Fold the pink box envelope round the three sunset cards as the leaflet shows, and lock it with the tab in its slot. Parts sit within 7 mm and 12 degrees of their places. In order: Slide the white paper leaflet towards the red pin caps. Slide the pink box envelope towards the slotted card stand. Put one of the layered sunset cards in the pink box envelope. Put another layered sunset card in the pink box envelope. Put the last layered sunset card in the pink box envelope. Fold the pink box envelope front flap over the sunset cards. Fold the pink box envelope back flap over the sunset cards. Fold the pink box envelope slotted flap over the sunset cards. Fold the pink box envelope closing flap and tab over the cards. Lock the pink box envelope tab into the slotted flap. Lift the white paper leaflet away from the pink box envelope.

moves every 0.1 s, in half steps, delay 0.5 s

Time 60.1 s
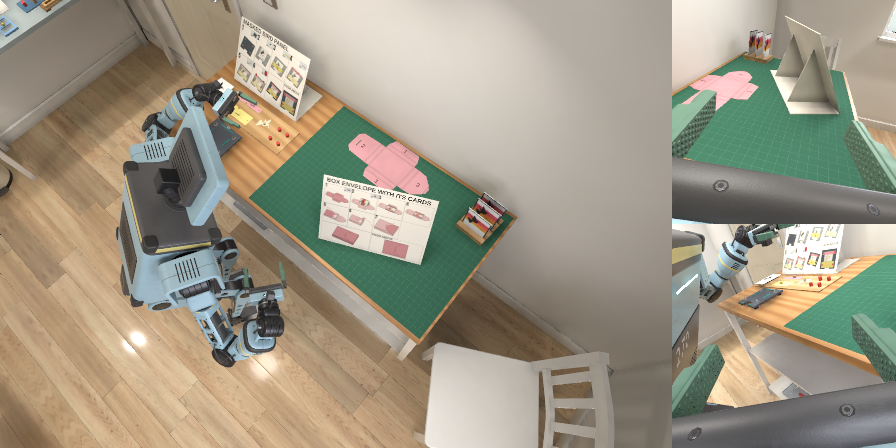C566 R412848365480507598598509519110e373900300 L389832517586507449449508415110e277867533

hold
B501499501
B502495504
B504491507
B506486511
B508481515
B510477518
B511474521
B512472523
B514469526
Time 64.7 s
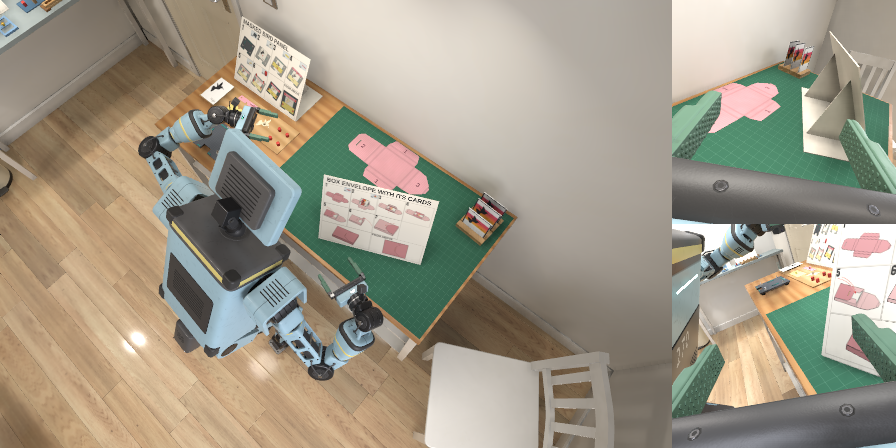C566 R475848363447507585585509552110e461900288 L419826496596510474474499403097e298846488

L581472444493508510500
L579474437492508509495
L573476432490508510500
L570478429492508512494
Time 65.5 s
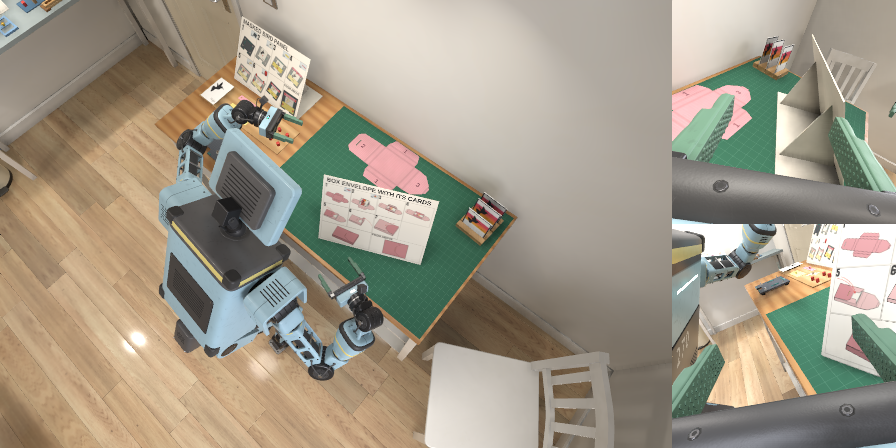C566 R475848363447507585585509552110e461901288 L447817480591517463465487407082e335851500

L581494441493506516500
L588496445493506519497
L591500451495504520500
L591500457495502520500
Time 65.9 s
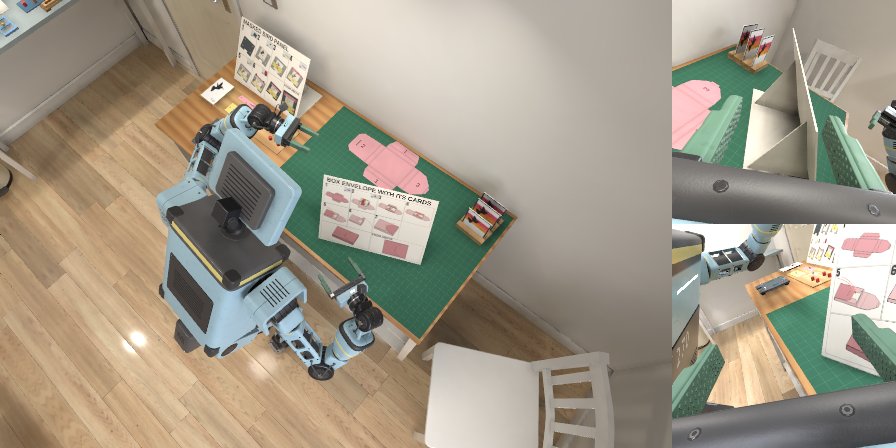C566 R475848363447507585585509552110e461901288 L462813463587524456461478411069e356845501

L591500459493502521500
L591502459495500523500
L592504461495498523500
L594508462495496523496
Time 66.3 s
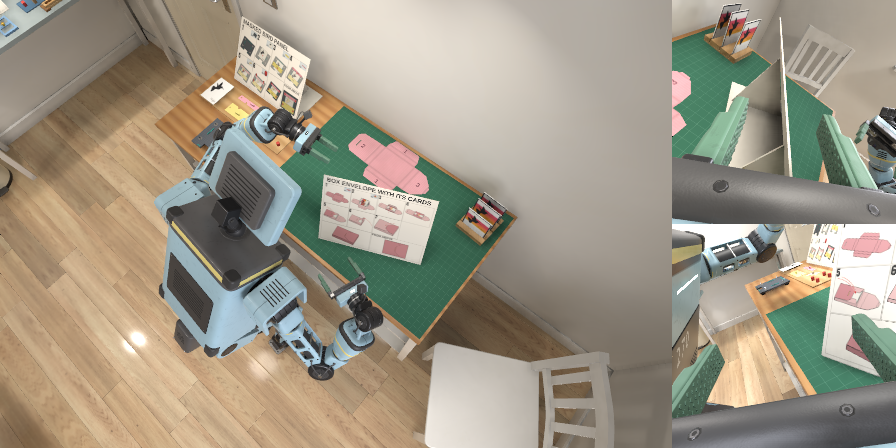C566 R475848363447507585585509552110e461901288 L481812450581533451460468414060e378837495

L588518462496496521500
L580526460499496518494
L560534463499496510500
L536538468500498503500
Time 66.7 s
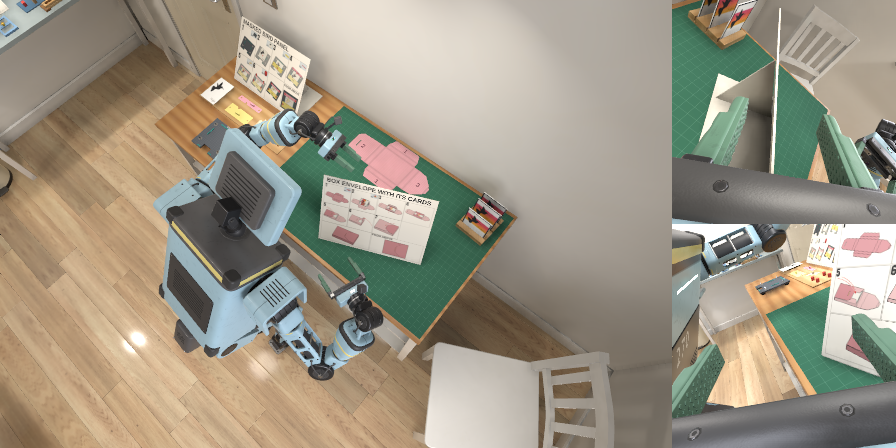C566 R475848363447507585585509552110e461901288 L501813441573544448466458416060e399827481

L517528485
hold
L501502501
hold
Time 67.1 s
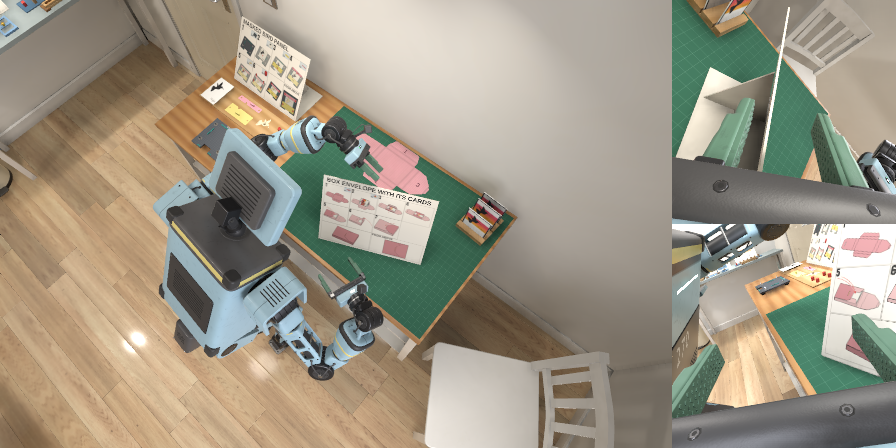C566 R475848363447507585585509552110e461900288 L520817431567554449475452416050e413820462

L500502500500500500497
L498514496
L496528490500500500496
L494538486
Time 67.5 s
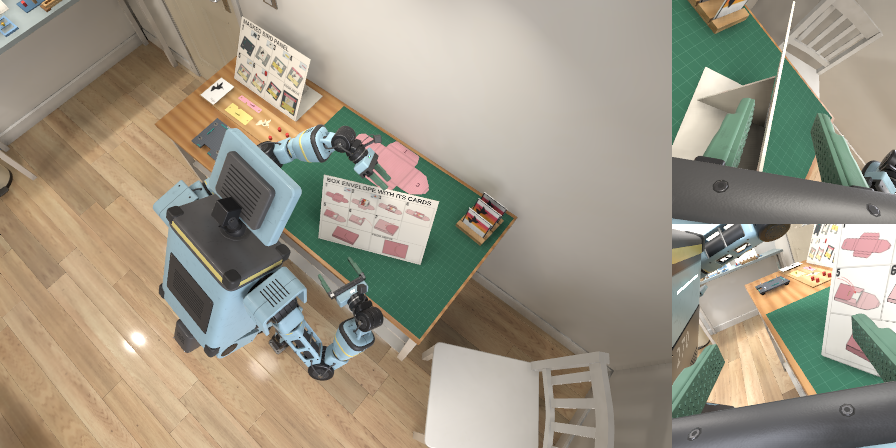C566 R475848363447507585585509552110e461901288 L523822428567554449475452416050e415822460

L493540485500502500497
L493538487
L495534487
L497522492
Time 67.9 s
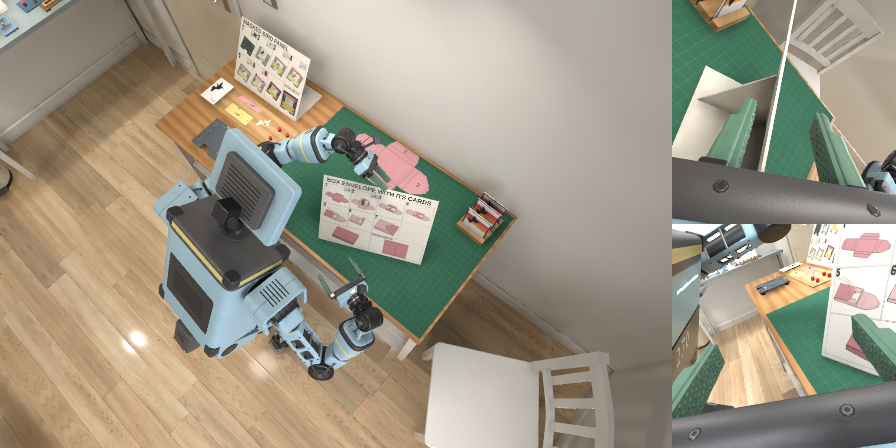C566 R475848363447507585585509552110e461901288 L523825427567554449475452416043e414824461

L498514496500500500460
L501512499499500499500
hold
hold
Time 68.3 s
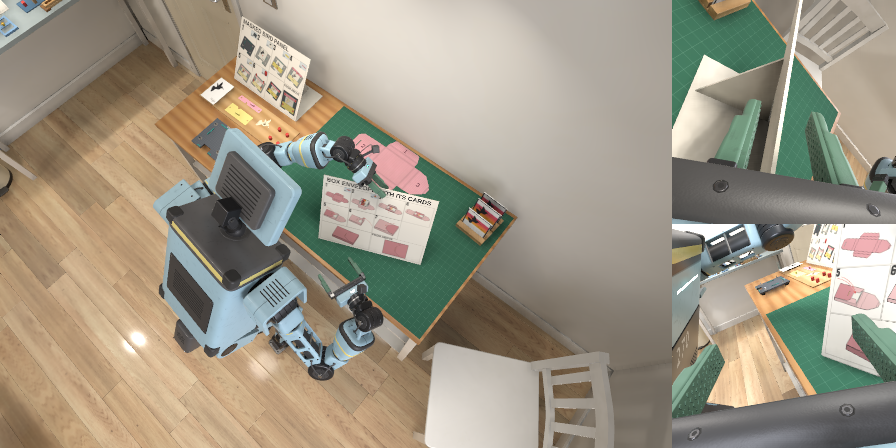C566 R475848363447507585585509552110e461901288 L521833424567554449474452416040e413830465

hold
hold
L503496500
L503484500
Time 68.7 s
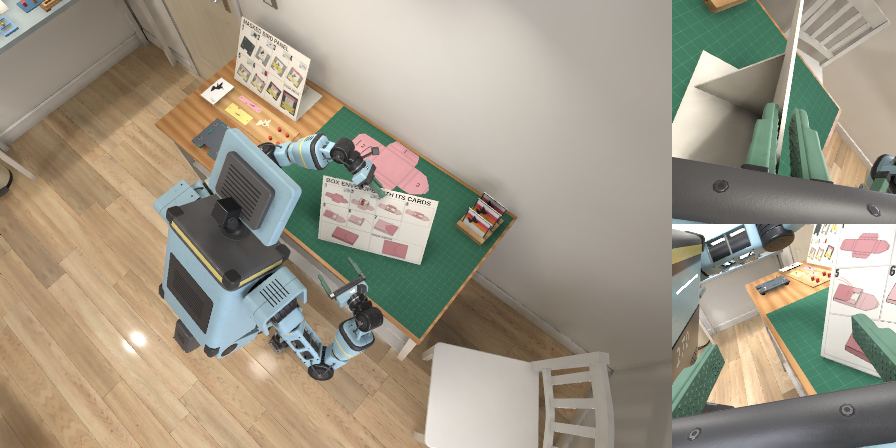C566 R475848363447507585585509552110e461901288 L521833424565555448475451416003e413830464

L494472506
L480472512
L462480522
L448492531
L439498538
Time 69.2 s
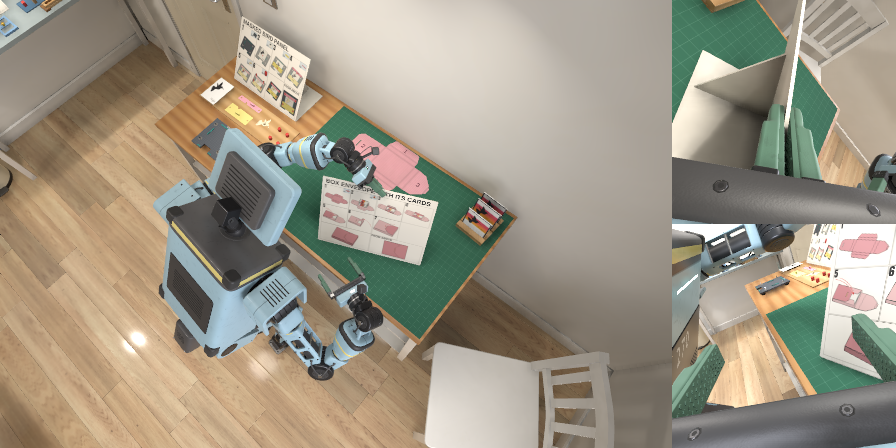C566 R475848363447507585585509552110e461901288 L521832424566554448474451416003e413829464

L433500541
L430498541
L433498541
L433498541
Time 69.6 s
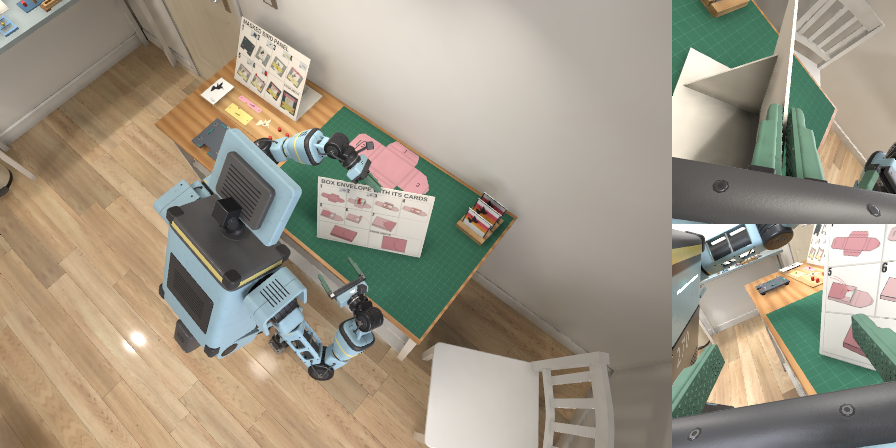C566 R475848363447507585585509552110e461901288 L514828428567554449474452416006e407829472

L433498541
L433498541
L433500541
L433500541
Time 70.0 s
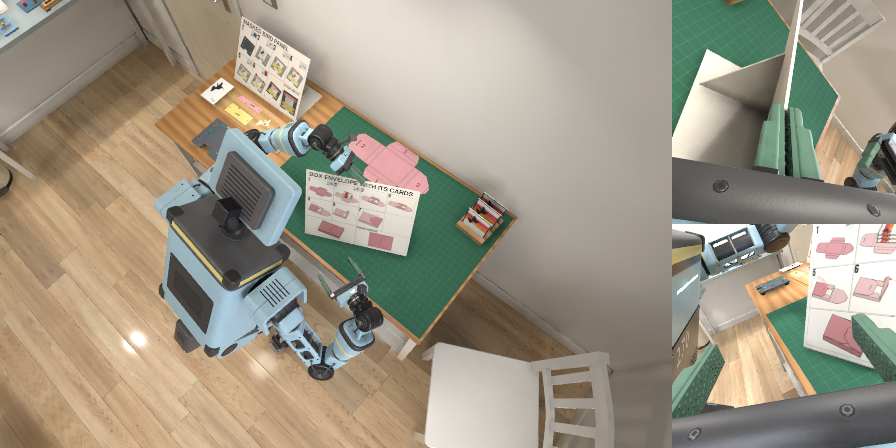C566 R475848363447507585585509552110e461901288 L499828437567554449475451416002e395833484

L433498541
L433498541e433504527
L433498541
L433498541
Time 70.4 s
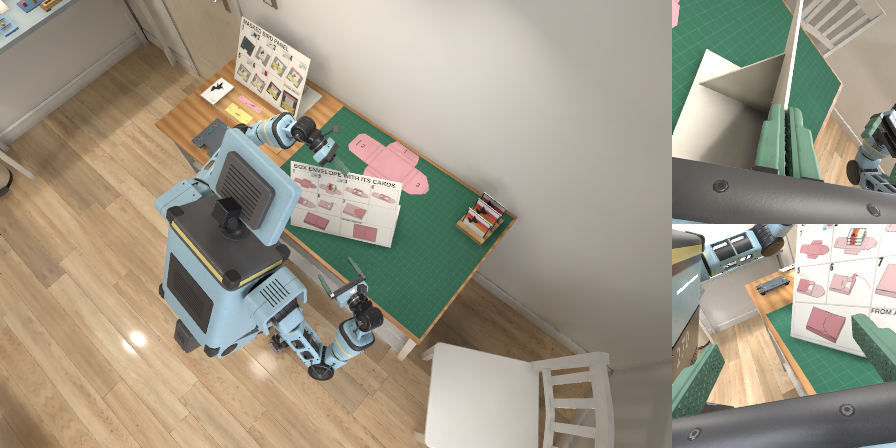C566 R475848363447507585585509552110e461901288 L484828447566554448475451416002e382836493

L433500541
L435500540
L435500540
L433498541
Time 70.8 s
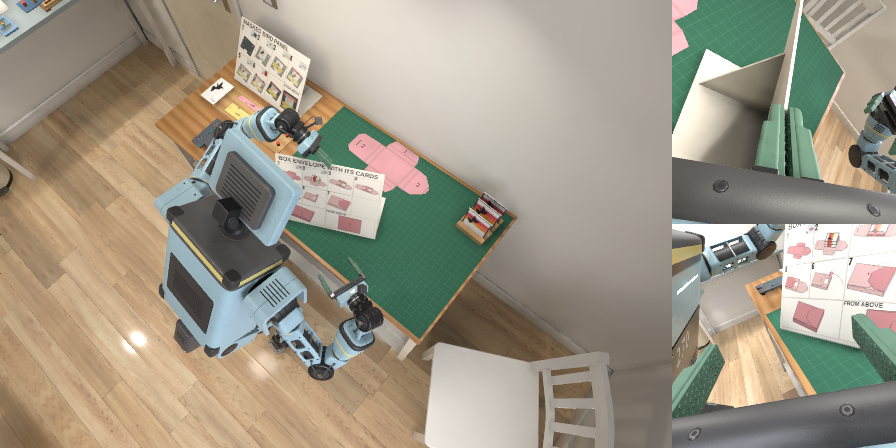C566 R475848363447507585585509552110e461901288 L469828456567554448475451416002e367838499

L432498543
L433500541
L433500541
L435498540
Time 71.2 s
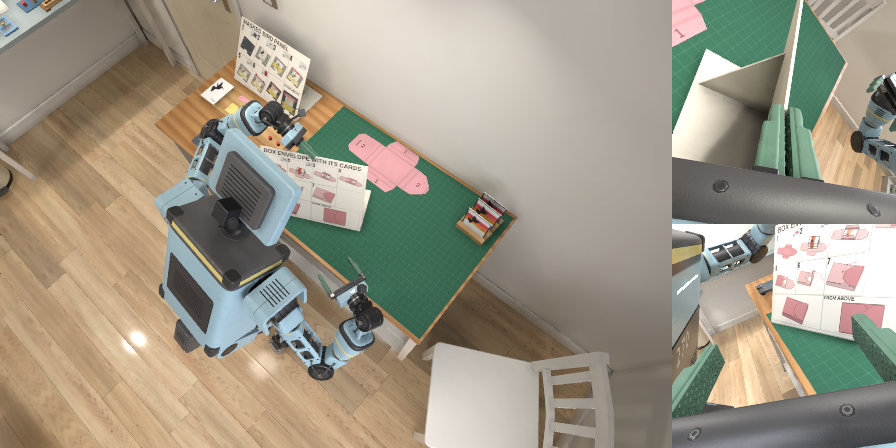C566 R475848363447507585585509552110e461901288 L454828465566554448475451416002e353840502

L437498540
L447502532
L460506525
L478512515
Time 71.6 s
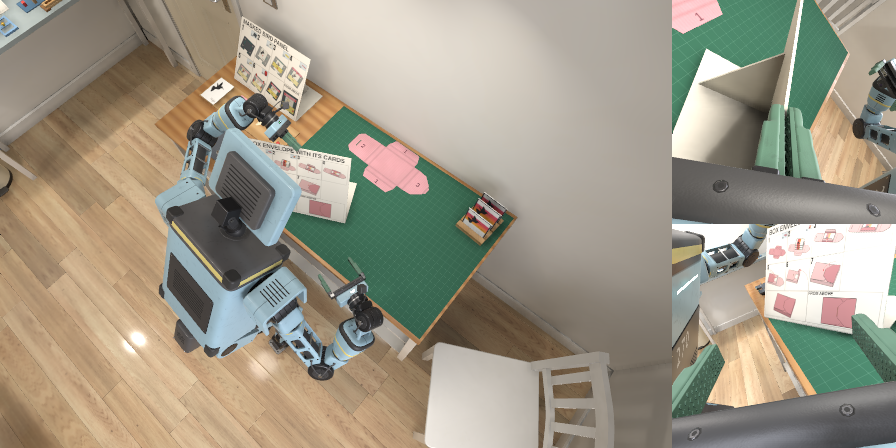C566 R475848363447507585585509552110e461901288 L439828474566554448475451416002e338841502

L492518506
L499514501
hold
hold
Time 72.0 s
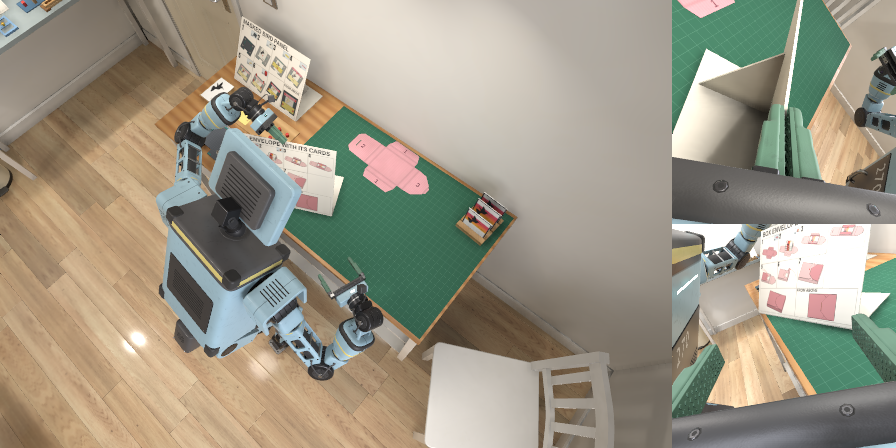C566 R475848363447507585585509552110e461901288 L427829481566554448475451417002e327842501

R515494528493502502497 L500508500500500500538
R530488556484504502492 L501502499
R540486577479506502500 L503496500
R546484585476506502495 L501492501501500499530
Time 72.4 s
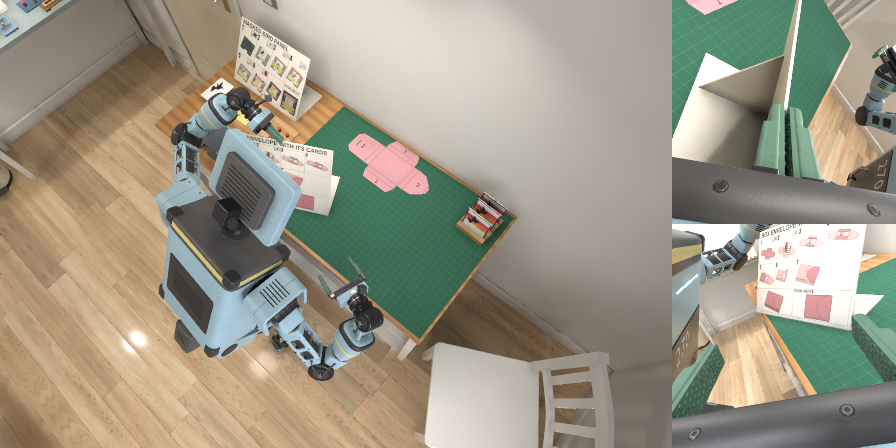C566 R475848363447507585585509552110e461900288 L426830482567554448475451417002e325842500

R549484591475508503500 L505474513
R548484595473510502494 L506450525500500500519
R542488592475510501500e585424545 L506428525
R538490591479510499494e570444563 L506418520500500500514
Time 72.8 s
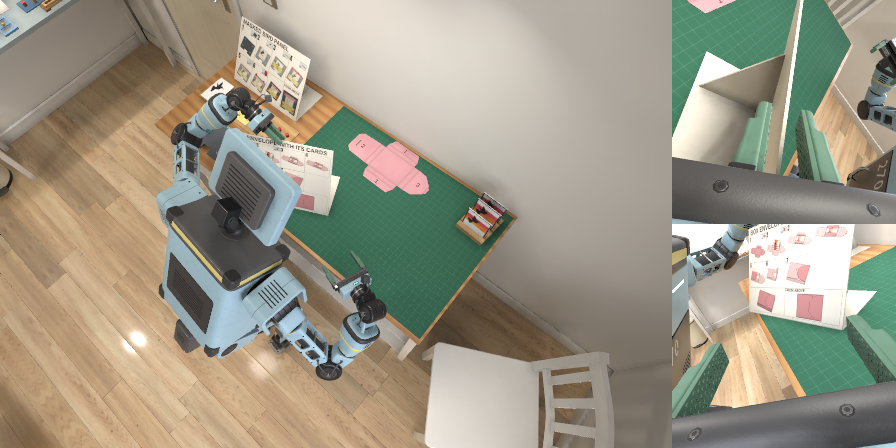C566 R481846374449515585586515549102e473894288 L426830482567554448475451417036e326842500

R532492594479510499500e559460586 L503424511
R529494600477510498492e552466602 L502438504
R518498603476514494500e544464605 L501464501
R505502605474516492491 L500488500
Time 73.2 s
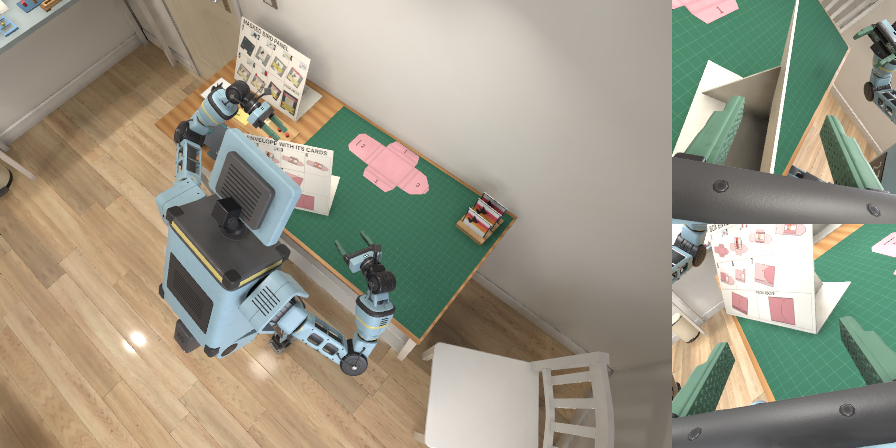C566 R490843394453531582588526541091e494876295 L427820486567554449475451416070e332838502

R498508603476518491500
R498518603476520488492
R507526603478522485500
R515532603483522483500
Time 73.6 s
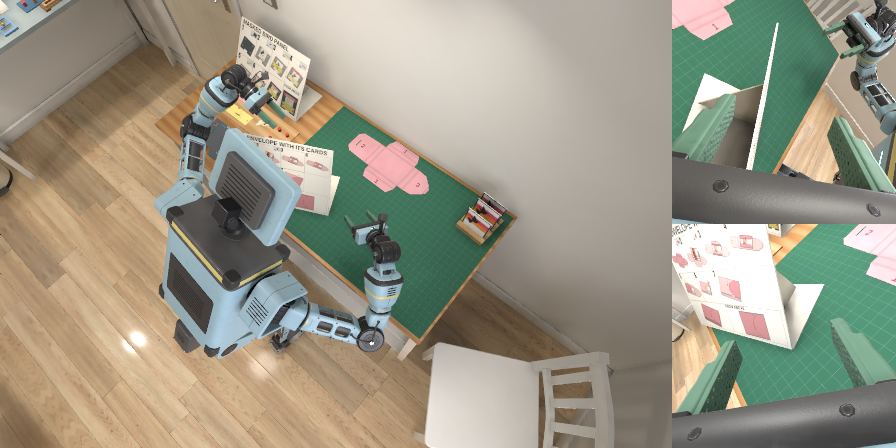C566 R496842415459546579591530529077e506867316 L428806488567554449475451416080e338831502

R524536600487522485500
R529536597491522486500
R532538597494520486500
R532540597497520486500
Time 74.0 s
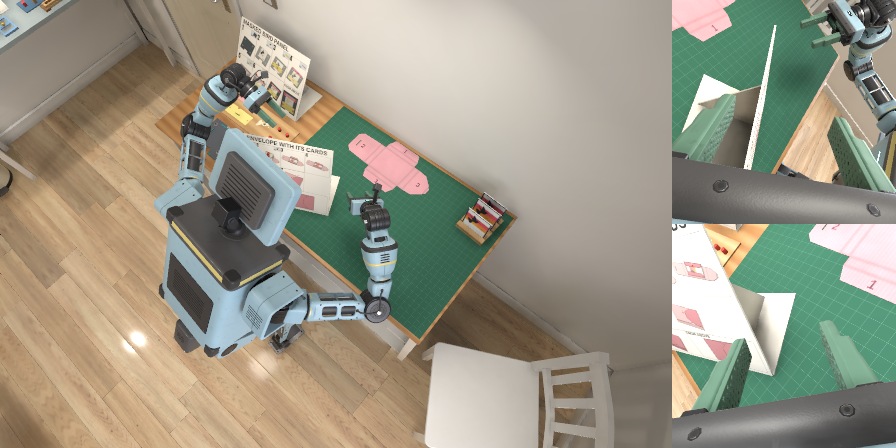C566 R497846438475563573596526511060e509859338 L428806488567554449475451416080e338831502

R534542595498520484500
R534542595500522486500
R532544597502522486500
R532546594502522486500
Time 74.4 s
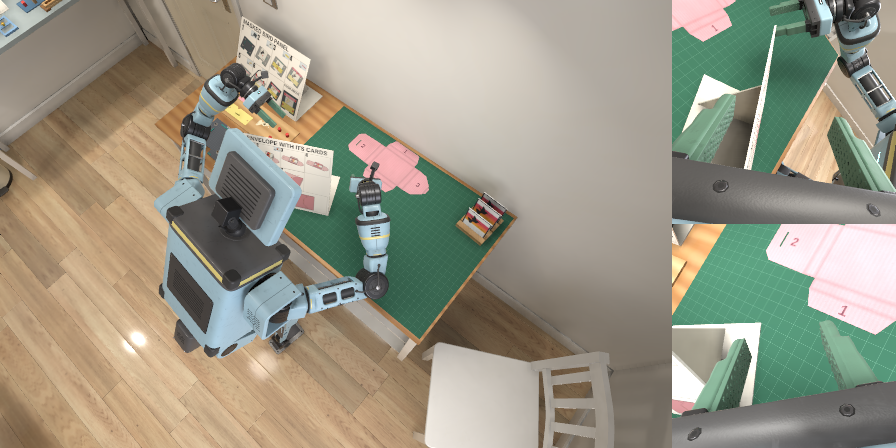C566 R503855459493571570599516495060e506856355 L428806488567554449475451416080e338831502

R530556584503518489500
R527566573504512493500
R523566555
R517554538
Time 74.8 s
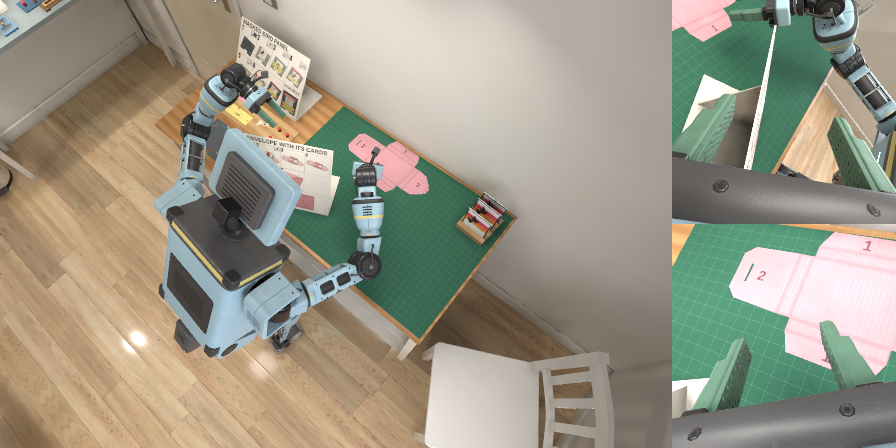C566 R510864480511571569598506479060e499853371 L428806488567554449475451416080e338831502

R508532521
R502512507
hold
R500502500
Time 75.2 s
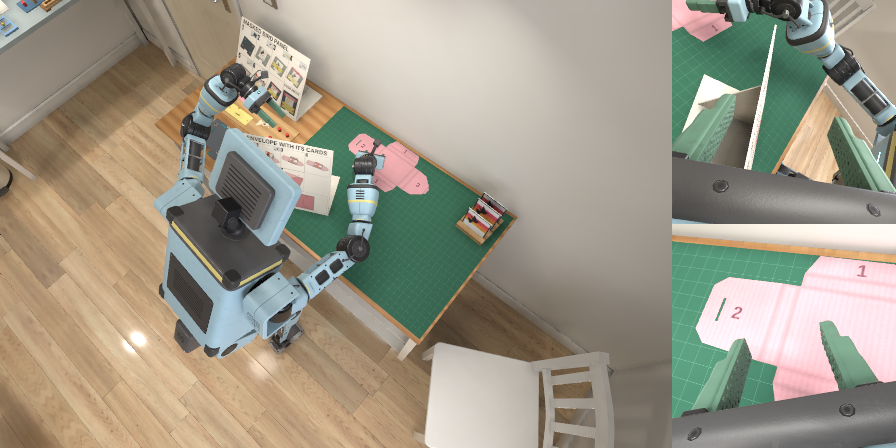C566 R516878496521570569596501470060e489853384 L428806488567554449475451416080e338831502

R499502501499500499496
R500514503
R503528503500500500493
R504538501
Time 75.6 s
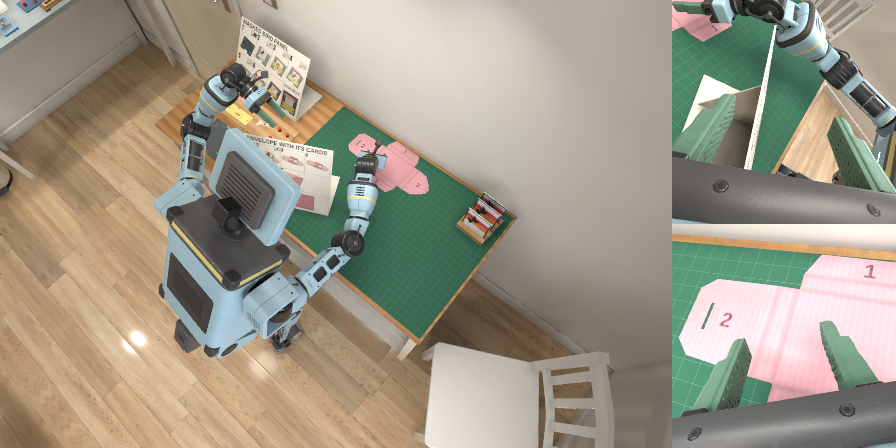C566 R517882498521569569595501470060e487853386 L428806488567554449475451416080e338831502

R501538501500502500497
R501536501
R503532500
R503522500
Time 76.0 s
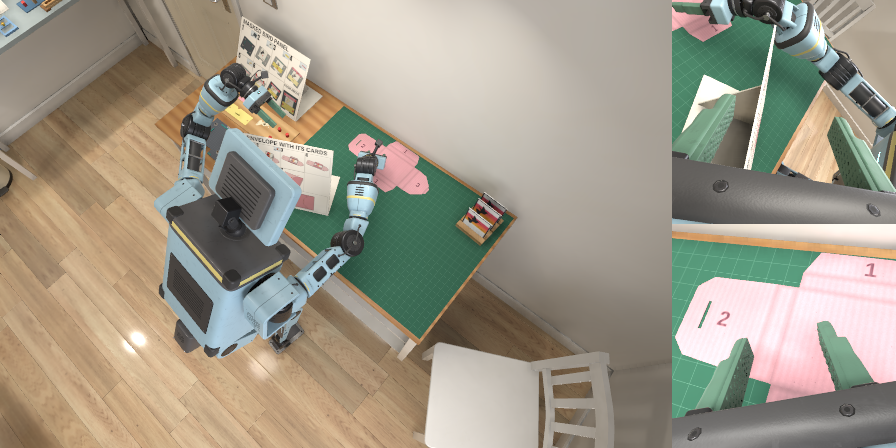C566 R518885498521570569596500470053e486854387 L428806488567554449475451416080e338831502

R501518501
R500512500
hold
hold
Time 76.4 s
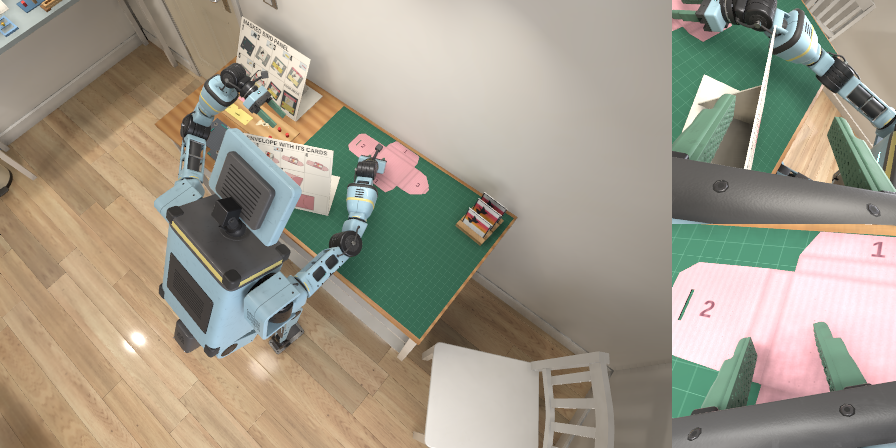C566 R518893499522570568595500470050e484857387 L428806488567554449475451416080e338831502

hold
R501506496
R501506493
R503506489
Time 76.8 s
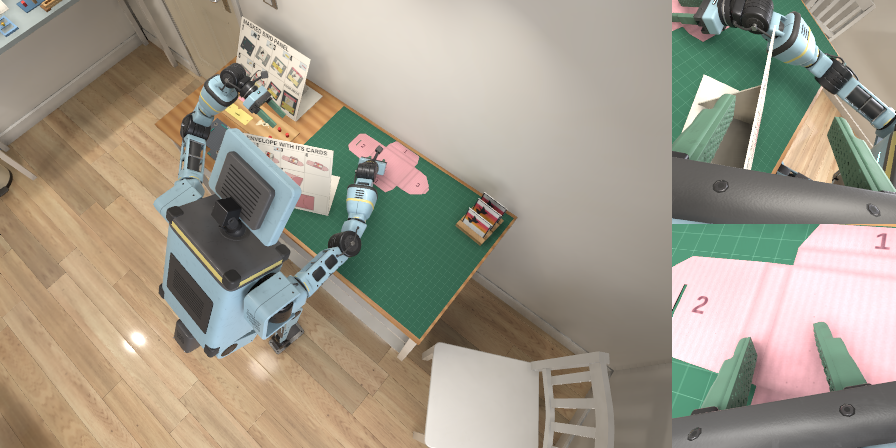C566 R518895499522569569595500470050e484858387 L428806488567554449475451416080e338831502

R502508483
R502508477500502500500
R506508470500504500500
R503508465497504500500
R502508458497504500500
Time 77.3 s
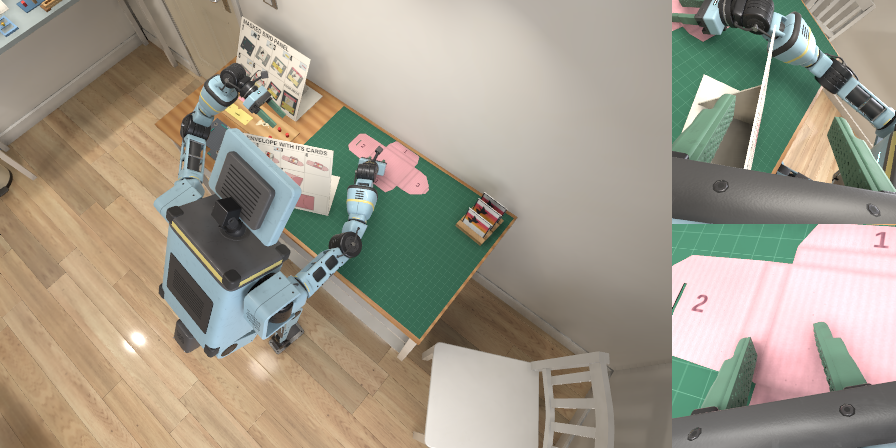C566 R518895498522569569595500470050e485859386 L428806488567554449475451416080e338831502

R503508453497504500500
R504508449499506501500
R504508449
R506510448497504500500
